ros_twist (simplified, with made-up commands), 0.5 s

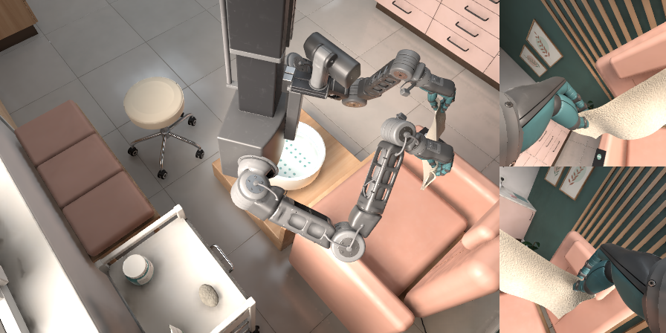R 573 -5 769, 36 1 -93, 93 3 36, 0, tips 20 35 126, 21 53 126, 5 47 125, -13 47 122. L 568 223 773, 36 1 -93, -93 -4 -36, 3, tips 10 -33 126, 22 -52 126, 3 -50 127, -13 -48 122. Base. Camera 189 -717 1796, -15 46 -87, 96 29 -1

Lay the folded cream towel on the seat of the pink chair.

right_twist: {linear: {x: 0.000, y: -0.005, z: -0.056}, angular: {x: -0.01, y: -0.02, z: -0.08}}
right_gripper: {position: 0.000}
right_thumb: {thumb_x: 0.000, thumb_y: 0.000, thumb_z: 0.000}
right_index: {index_x: 0.000, index_y: 0.000, index_z: 0.000}
right_middle: {middle_x: 0.000, middle_y: 0.000, middle_z: 0.000}
right_ring: {ring_x: 0.000, ring_y: 0.000, ring_z: 0.000}
left_twist: {linear: {x: 0.017, y: -0.007, z: -0.057}, angular: {x: -0.01, y: -0.02, z: -0.08}}
left_gripper: {position: 0.000}
left_thumb: {thumb_x: 0.000, thumb_y: 0.000, thumb_z: 0.000}
left_index: {index_x: 0.000, index_y: 0.000, index_z: 0.000}
left_middle: {middle_x: 0.000, middle_y: 0.000, middle_z: 0.000}
left_ring: {ring_x: 0.000, ring_y: 0.000, ring_z: 0.000}
cmd_vel: {linear: {x: 0.000, y: 0.000}, angular: {z: 0.000}}
